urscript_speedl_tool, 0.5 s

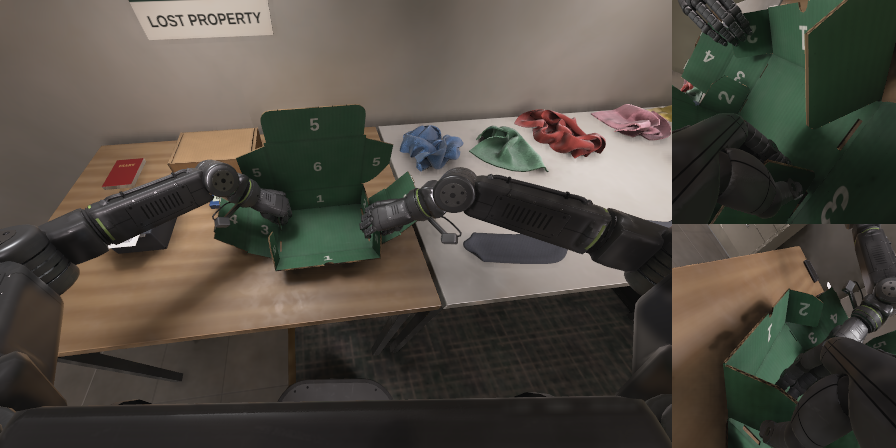R 96 483 332, -12 96 25, -99 -9 -13, 24, tips 12 22 104, 18 59 105, 3 57 105, -11 57 103, -23 59 92. L -148 525 399, -3 98 21, -100 -3 -1, 0, tips 14 -34 104, 17 -45 105, 3 -42 105, -11 -40 102, -22 -40 91. Base. Head -1 53. Camera 553, 0 80 60, 100 0 0

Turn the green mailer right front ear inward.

speedl(in_tool([0.000, 0.000, 0.000, 0.00, 0.00, 0.00]), a=5) # right
rq_move(220) # right
set_thumb([0.000, 0.010, 0.001]) # right
set_index([0.000, -0.009, 0.000]) # right
set_middle([0.000, -0.017, 0.000]) # right
set_ring([0.000, -0.019, 0.000]) # right
set_little([0.000, -0.018, 0.000]) # right
speedl(in_tool([0.000, 0.000, 0.000, 0.00, 0.00, 0.00]), a=5) # left
rq_move(254) # left
set_thumb([-0.003, 0.002, 0.000]) # left
set_index([0.000, 0.000, 0.000]) # left
set_middle([0.000, 0.000, 0.000]) # left
set_ring([0.000, 0.000, 0.000]) # left
set_little([0.000, 0.000, 0.000]) # left
set_base([0.000, 0.000, 0.000])
set_head([0.00, 0.00])
